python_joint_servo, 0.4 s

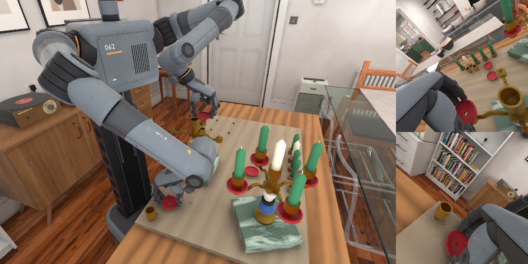R joints 85 35 -118 63 -58 87 8, 490 -167 32, 0 -1 -100, -91 -41 0, 43, tips 16 13 124, 26 73 125, 6 71 124, -13 40 59. L joints 102 55 -95 125 -107 95 -45, 415 96 208, 1 0 -100, -71 -70 0, 44, tips 16 -12 124, 26 -73 125, 6 -73 124, -14 -43 56. Torso joints 743. Base. Camera 869 -441 567, -57 63 -53, 75 67 -1
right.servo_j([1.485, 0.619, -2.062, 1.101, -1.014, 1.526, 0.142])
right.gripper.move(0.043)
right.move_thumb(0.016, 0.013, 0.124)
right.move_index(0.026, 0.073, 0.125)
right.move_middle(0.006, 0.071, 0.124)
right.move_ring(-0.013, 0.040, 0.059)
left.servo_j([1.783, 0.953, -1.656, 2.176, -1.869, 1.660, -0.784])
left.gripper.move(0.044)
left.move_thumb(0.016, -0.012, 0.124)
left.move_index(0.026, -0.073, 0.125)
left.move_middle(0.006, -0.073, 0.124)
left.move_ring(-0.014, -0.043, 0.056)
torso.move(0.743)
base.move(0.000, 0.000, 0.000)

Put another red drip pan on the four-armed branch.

right.servo_j([1.479, 0.614, -2.064, 1.092, -1.013, 1.528, 0.136])
right.gripper.move(0.028)
right.move_thumb(0.017, 0.027, 0.122)
right.move_index(0.025, 0.065, 0.123)
right.move_middle(0.006, 0.066, 0.123)
right.move_ring(-0.013, 0.041, 0.058)
left.servo_j([1.768, 0.944, -1.669, 2.172, -1.889, 1.651, -0.774])
left.gripper.move(0.030)
left.move_thumb(0.018, -0.030, 0.122)
left.move_index(0.025, -0.063, 0.123)
left.move_middle(0.006, -0.067, 0.122)
left.move_ring(-0.013, -0.042, 0.056)
